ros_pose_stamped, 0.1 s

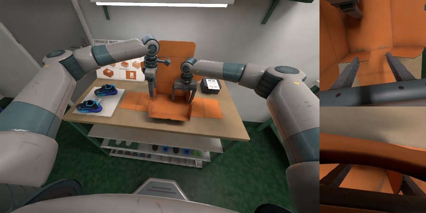R 664 -92 16, 0 0 -100, -3 -100 0, 110. L 641 100 116, 1 0 -100, -100 4 -1, 77. Base. Head 6 49. Camera 133 8 552, 65 6 -75, 10 -100 0
right_pose: {position: {x: 0.6642, y: -0.0921, z: 0.0161}, orientation: {x: 1.000, y: -0.014, z: 0.001, w: 0.000}}
right_gripper: {position: 0.1100}
left_pose: {position: {x: 0.6407, y: 0.1003, z: 0.1160}, orientation: {x: -0.695, y: 0.719, z: -0.005, w: 0.005}}
left_gripper: {position: 0.0767}
base: {forward: 0.0000, left: 0.0000, turn_left: 0.000}
head: {pan: 0.098, tilt: 0.850}

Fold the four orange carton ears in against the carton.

right_pose: {position: {x: 0.6634, y: -0.1141, z: 0.0165}, orientation: {x: 1.000, y: -0.016, z: 0.001, w: 0.000}}
right_gripper: {position: 0.0859}
left_pose: {position: {x: 0.6406, y: 0.1006, z: 0.1108}, orientation: {x: -0.695, y: 0.719, z: 0.000, w: 0.001}}
left_gripper: {position: 0.0771}
base: {forward: 0.0001, left: -0.0002, turn_left: 0.000}
